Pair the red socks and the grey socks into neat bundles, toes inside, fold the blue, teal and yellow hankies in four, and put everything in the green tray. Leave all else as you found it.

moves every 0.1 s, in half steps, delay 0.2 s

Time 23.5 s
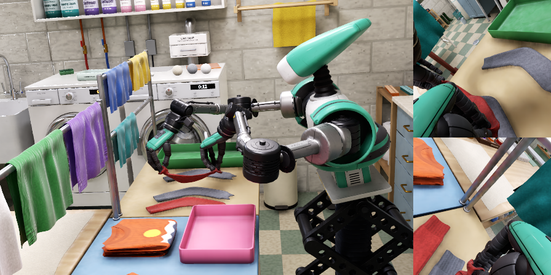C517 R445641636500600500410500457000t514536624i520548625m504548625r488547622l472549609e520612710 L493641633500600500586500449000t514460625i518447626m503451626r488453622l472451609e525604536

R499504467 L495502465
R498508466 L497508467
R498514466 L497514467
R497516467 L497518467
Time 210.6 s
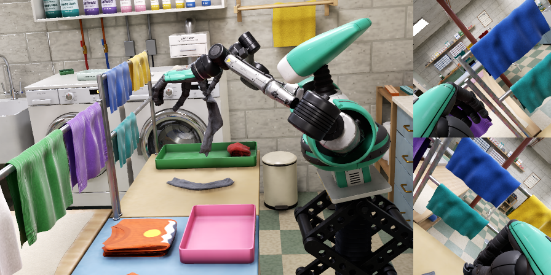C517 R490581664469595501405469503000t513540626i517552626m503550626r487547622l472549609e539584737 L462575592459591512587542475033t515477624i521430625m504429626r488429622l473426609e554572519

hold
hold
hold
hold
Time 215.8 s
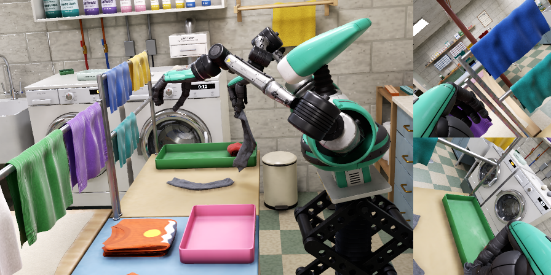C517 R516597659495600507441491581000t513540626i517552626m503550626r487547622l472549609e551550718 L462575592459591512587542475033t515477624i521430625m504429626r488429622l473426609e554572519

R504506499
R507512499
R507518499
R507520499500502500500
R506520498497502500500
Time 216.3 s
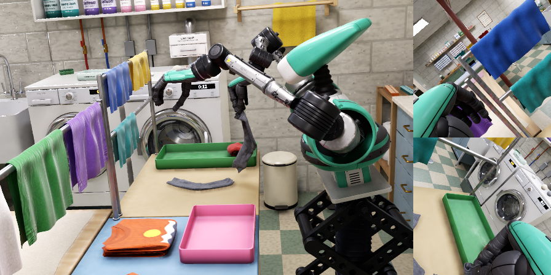C517 R516599659495600507441491581000t513540626i517552626m503550626r487547622l472549609e551550718 L462575592459591512587542475033t515477624i521430625m504429626r488429622l473426609e554572519

R504520499
R503522497499502498500
R500522497499502498500
R495522494499502498500
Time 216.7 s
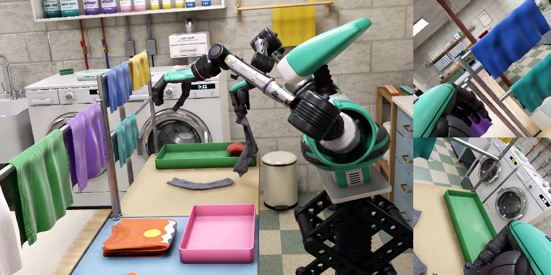C517 R517603659495600506442492581000t513540626i517552626m503550626r487547622l472549609e550551718 L462575592459591512587542475033t515477624i521430625m504429626r488429622l473426609e554572519

R488522492497504497500
R478522489496504498500
R470522485496504498500
R466522483496504498500e484504480
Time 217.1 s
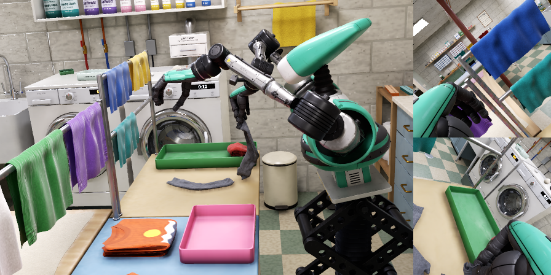C517 R516608657497600505444494583000t513540626i517552626m503550626r487547622l472549609e546552716 L462575592459591512587542475033t515477624i521430625m504429626r488429622l473426609e554572519

R462526482496504498500e492496473
R458526483497506500500e492492468
R454528481497506500500e484498467
R448530480497504500500
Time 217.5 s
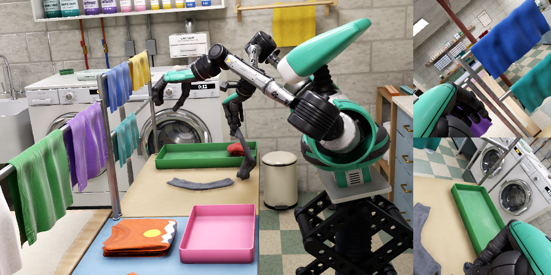C517 R508613654499600502446497584000t513540626i517552626m503550626r487547622l472549609e544552711 L462575592459591512587542475033t515477624i521430625m504429626r488429622l473426609e553573519

R447534481497504500500
R446532487497504500500
R450532492
R453530499497500500500
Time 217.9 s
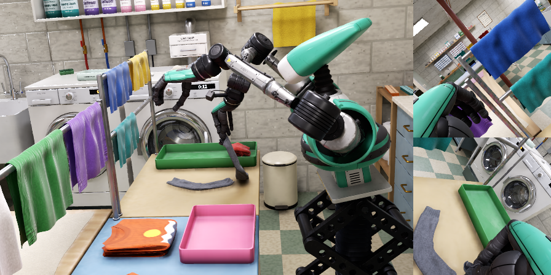C517 R498620650500600501449499586000t513540626i517552626m503550626r487547622l472549609e538555705 L462575592459591512587542475033t515477624i521430625m504429626r488429622l473426609e554572519

R456530502497500500500
R457528504497500500500
R458526503497500500500e487516493
R460526501496500498500e488514492
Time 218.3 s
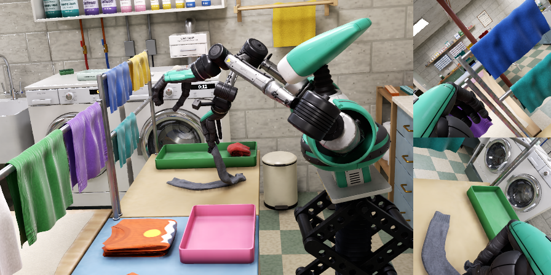C517 R488626649501600499450501587000t513540626i517552626m503550626r487547622l472549609e533560703 L462575592459591512587542475033t515477624i521430625m504429626r488429622l473426609e554572519

R463524502
R467522501497500500500
R470520501497500500500
R473518501
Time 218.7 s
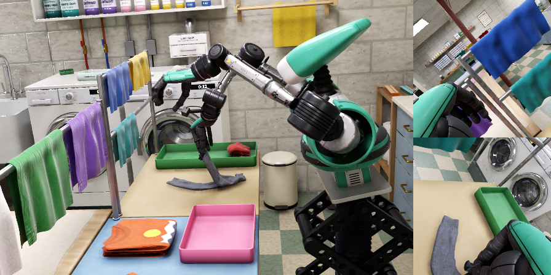C517 R479631650502600498450503587000t513540626i517552626m503550626r487547622l472549609e531563701 L462575592459591512587542475033t515477624i521430625m504429626r488429622l473426609e554573519

R477516503497500500500
R486508501
R496502501498500501500
hold
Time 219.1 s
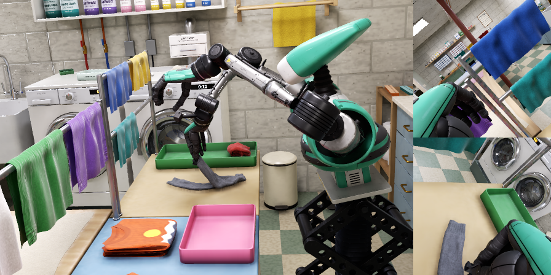C517 R474635650503600496450505587000t513540626i517552626m503550626r487547622l472549609e529566701 L462575592459591512587542475033t515477624i521430625m504429626r488429622l473426609e554573519

hold
hold
hold
hold
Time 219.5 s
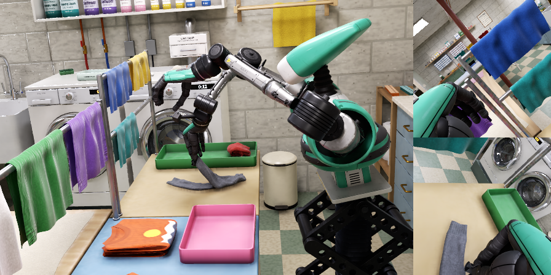C517 R474635650503600495450505586000t513540626i517552626m503550626r487547622l472549609e529566701 L462575592459591512587542475033t515477624i521430625m504429626r488429622l473426609e554573519

R493502503
R482506507499498498500
R476510509496496498500
R473510511496494498500
R473512514496494498500
R473514514495492497500
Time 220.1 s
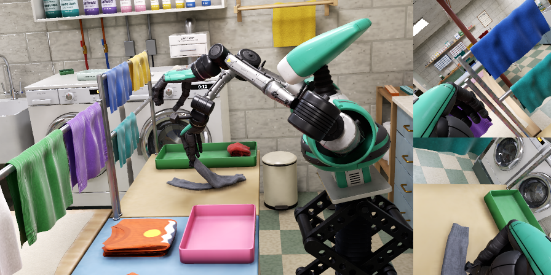C517 R470637651504600494449507585000t513540626i517552626m503550626r487547622l472549609e528568702 L462575592459591512587542475033t515477624i521430625m504429626r488429622l473426609e554573519

R471516515493492498500
R470518517493492498500e496512511
R472520520495492497500
R475522520493492495500
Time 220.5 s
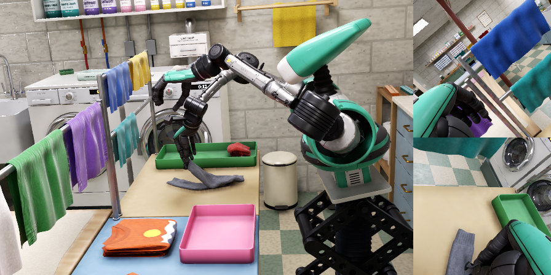C517 R464640654506599490444511582000t513540626i517552626m503550626r487547622l472549609e526571704 L462575592459591512587542475033t515477624i521430625m504429626r488429622l473426609e554573519

R478526523493490495500
R476526524492490496500
R477528526493490495500
R480528526493490495500
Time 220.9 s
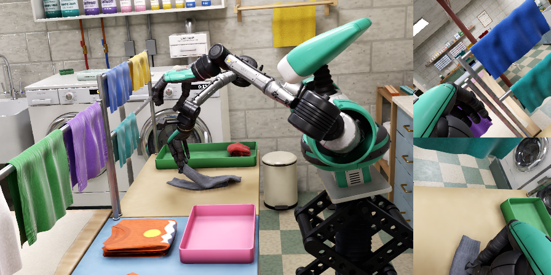C517 R459645658511599487439517578000t513540626i517552626m503550626r487547622l472549609e525575708 L462575592459591512587542475033t515477624i521430625m504429626r488429622l473426609e554572519

R482530525493490495500
R483528524492490496500
R486528521492490493500
R489526522492488493500
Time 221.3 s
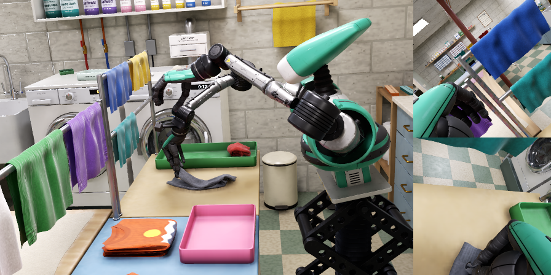C517 R455651663516597483435523572000t513540626i517552626m503550626r487547622l472549609e525580712 L462575592459591512587542475033t515477624i521430625m504429626r488429622l473426609e554572519

R489526519492488493500
R491524518493490495500
R493522513493490495500e498514507
R493518511495490497500e498510504
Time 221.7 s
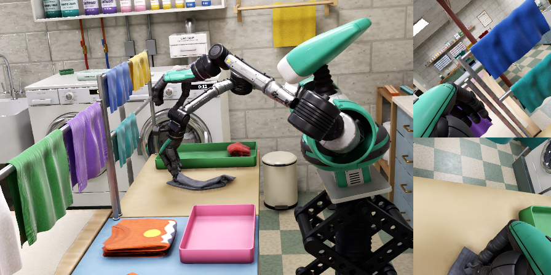C517 R453657667522595479430530565000t513540626i517552626m503550626r487547622l472549609e524585715 L462575592459591512587542475033t515477624i521430625m504429626r488429622l473426609e554572519

R497510505497494497500e500502500
hold
hold
hold
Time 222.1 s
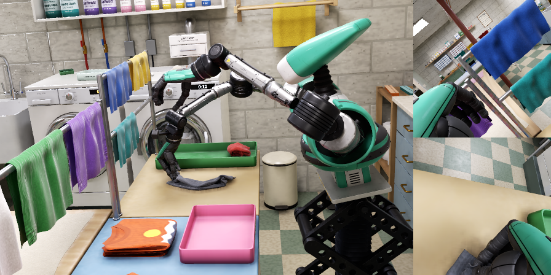C517 R452660669526594478428534561000t513540626i517552626m503550626r487547622l472549609e524586715 L462575593459591512587542475033t515477624i521430625m504429626r488429622l473426609e554573519

R502492496501502502500
R502484493504502505500
R504478489505504506500
R507476489505504506500
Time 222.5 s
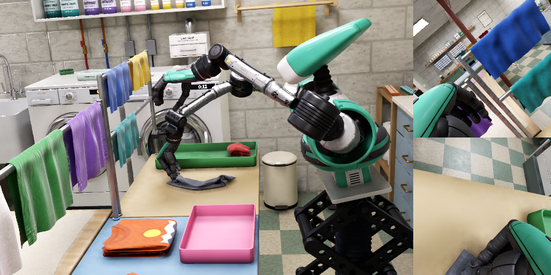C517 R452659669525594478428533561000t513540626i517552626m503550626r487547622l472549609e524585715 L462575593459591512587542475033t515477624i521430625m504429626r488429622l473426609e554573519

R507474487507504505500
R507472487507504505500
R507470484506504508500
R509470482506506508500
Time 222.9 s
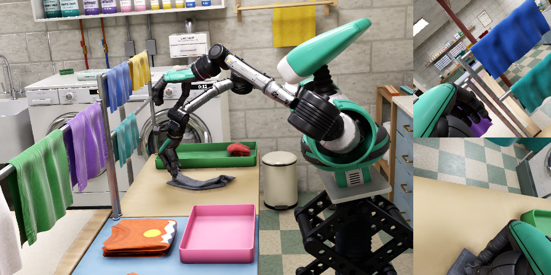C517 R453654666520596482429527564000t513540626i517552626m503550626r487547622l472549609e525581713 L462575592459591512587542475033t515477624i521430625m504429626r488429622l473426609e554573519

R512470480508506507500
R512468477508504507500
R519466472508504507500
R523464468508506507500
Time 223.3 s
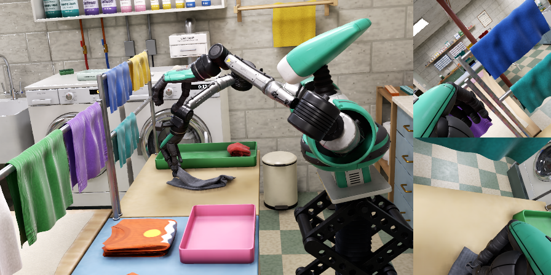C517 R455648663515598486430520569000t513540626i517552626m503550626r487547622l472549609e526577711 L462575592459591512587542475033t515477624i521430625m504429626r488429622l473426609e554573519

R528462465508506507500
R530462463508506507500e509466473
R528466465508504507500e509468473
R525470470507504505500e505478478
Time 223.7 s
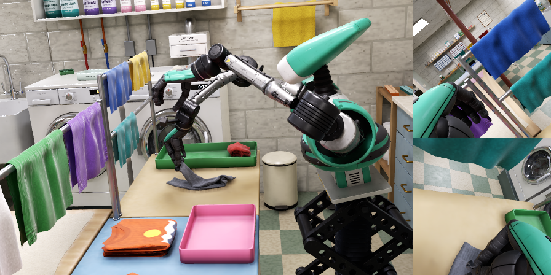C517 R459641656509599491432513572000t513540626i517552626m503550626r487547622l472549609e527571706 L462575592459591512587542475033t515477624i521430625m504429626r488429622l473426609e554573519

R518480481505504503500
R507492489
R494510499499500498500
R483522508493500495500
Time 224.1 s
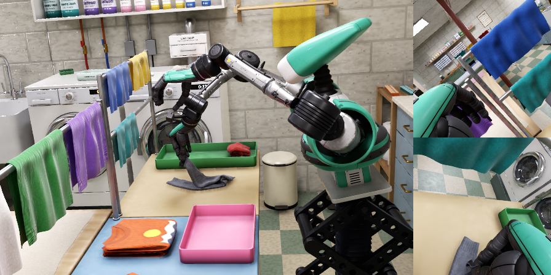C517 R464635651505600495433507574000t513540626i517552626m503550626r487547622l472549609e528568703 L462575592459591512587542475033t515477624i521430625m504429626r488429622l473426609e554572519

R476532514492500493500
R473536517492500493500
R474538518492498493500
R476534522492498493500
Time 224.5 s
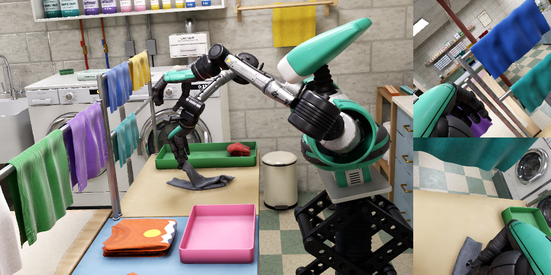C517 R460640652508599491434512574000t513540626i517552626m503550626r487547622l472549609e525573704 L462575592459591512587542475033t515477624i521430625m504429626r488429622l473426609e554572519

R479534525492496493500
R481532528492494493500
R481532528492492493500
R483530527492492493500e498518514
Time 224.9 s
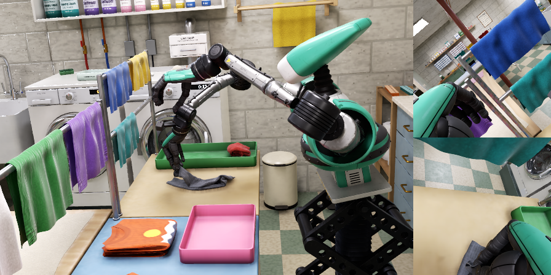C517 R455648657514598486433520572000t513540626i517552626m503550626r487547622l472549609e524579707 L462575592459591512587542475033t515477624i521430625m504429626r488429622l473426609e554572519

R485528523492494493500
R488524517493494495500
R490522516495494497500
R491520515495494497500
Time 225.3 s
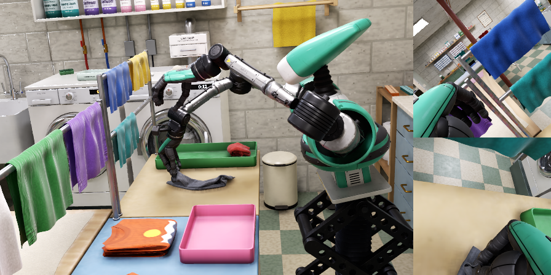C517 R452654662520596481431527567000t513540626i517552626m503550626r487547622l472549609e523583710 L462575592459591512587542475033t515477624i521430625m504429626r488429622l473426609e553573519

R493520513496496495500
R494516512496496495500
R495516509496496495500
R496512508496496498500
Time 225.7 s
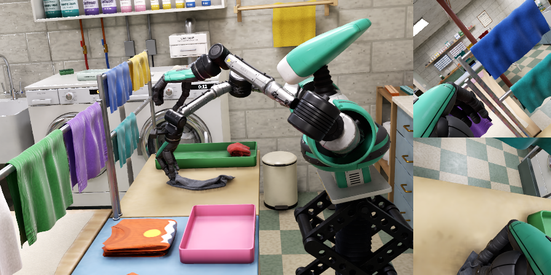C517 R450658665524595479429531563000t513540626i517552626m503550626r487547622l472549609e523586711 L462575593459591512587542475033t515477624i521430625m504429626r488429622l473426609e553573519

R498506504497496500500
hold
hold
R500500500
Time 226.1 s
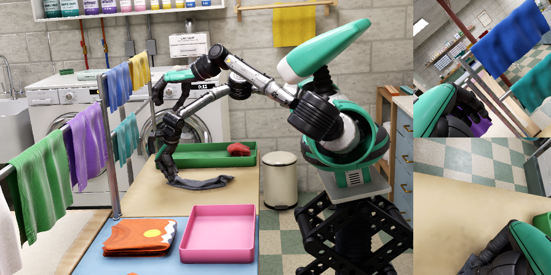C517 R450661666526594478428534560000t513540626i517552626m503550626r487547622l472549609e523588712 L462575592459591512587542475033t515477624i521430625m504429626r488429622l473426609e553573519

L501500502
L509510508499500498500
L518520513499498496500
L524526517499498496500
L525528518499498496500
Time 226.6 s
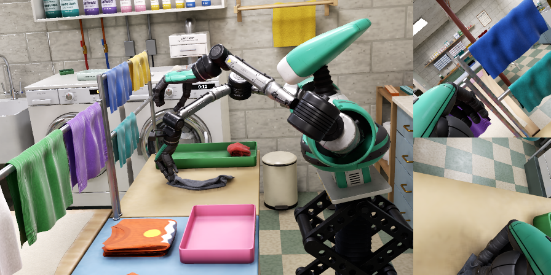C517 R449661666526594478428534560000t513540626i517552626m503550626r487547622l472549609e523588712 L464578594461591511588541476033t515477624i521430625m504429626r488429622l473426609e554573519

L528532522498496494500
L529536523498496494500e503492503
L531538526498496494500
L533538528499496493500
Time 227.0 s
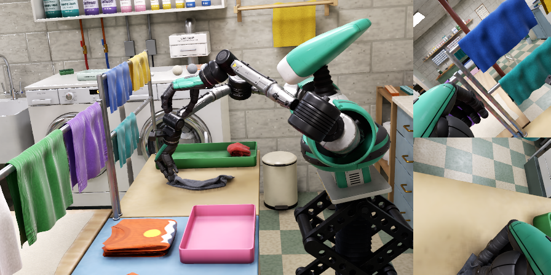C517 R449661666526594478428534560000t513540626i517552626m503550626r487547622l472549609e523588712 L469584598463593509590538477033t515477624i521430625m504429626r488429622l473426609e554573519

L534540529498494491500
L532542531497494493500
L533544535498494494500
L534544536499494493500
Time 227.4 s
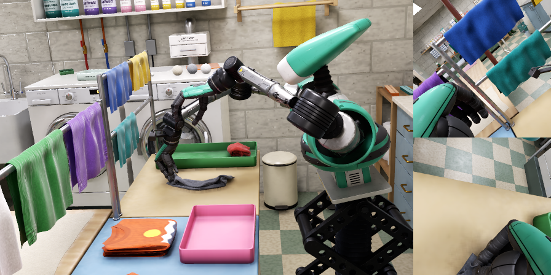C517 R449661666526594478428534560000t513540626i517552626m503550626r487547622l472549609e523588712 L476592604468594507592533480033t515477624i521430625m504429626r488429622l473426609e553571521

L534546536499494493500
L533546541498494494500e483476527
L531548542498494494500
L532548543499492496500
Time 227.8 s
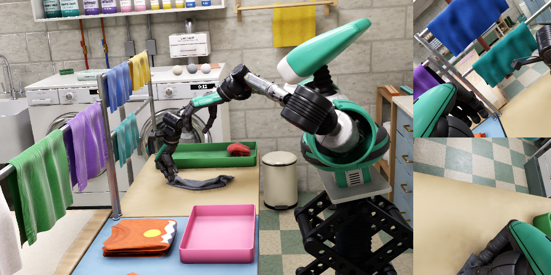C517 R449661666526594478428534560000t513540626i517552626m503550626r487547622l472549609e523588712 L483602612472596505594529484033t515477624i521430625m504429626r488429622l473426609e549568525

L531548545499492496500
L530548547499492496500
L530548553499490496500
L532548559499490496500e464472573
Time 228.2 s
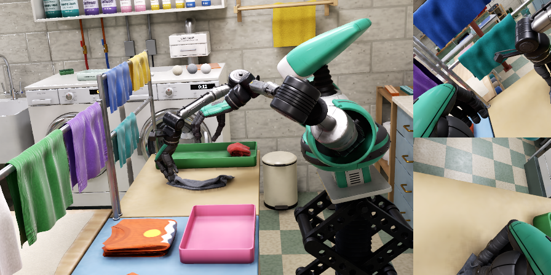C517 R449661666526594478428534560000t513540626i517552626m503550626r487547622l472549609e523588712 L489612621475597503596525489033t515477624i521430625m504429626r488429622l473426609e543564534

L530548563500490497500e464474583
L531548565500488497500e462482590
L530548566500488497500e463488594
L529548564500488497500e467494596
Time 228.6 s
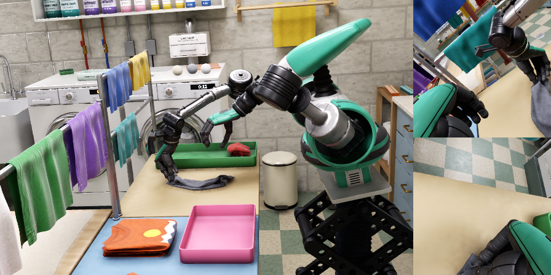C517 R449661666526594478428534560000t513540626i517552626m503550626r487547622l472549609e523588712 L495622634477597501597523497033t515477624i521430625m504429626r488429622l473426609e535559550

L526546561500488497500e473500594
L525546560500488497500e476508591
L521544558500490497500e481512585
L517544550500490497500
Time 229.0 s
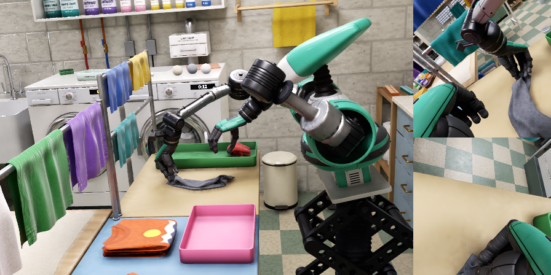C517 R449661666526594478428534560000t513540626i517552626m503550626r487547622l472549609e523588712 L501632647479598499598521506033t515477624i521430625m504429626r488429622l473426609e529559570

L514542543500490497500
L510542535500490497500
L507540531502490499500
L504540527502492499500e485534543
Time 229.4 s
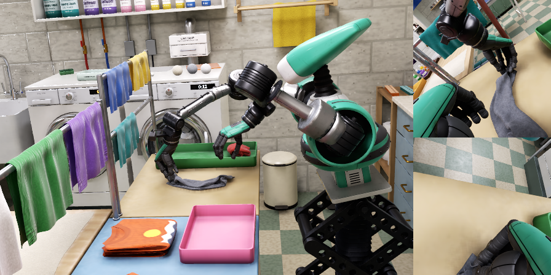C517 R449661666526594478428534560000t513540626i517552626m503550626r487547622l472549609e523588712 L504642657481598497597519514033t515477624i521430625m504429626r488429622l473426609e526563585

L503538526502492499500e479548535
L503536523502492499500e476556527
L502534519500492500500e476558522
L503530516500492500500e481552518
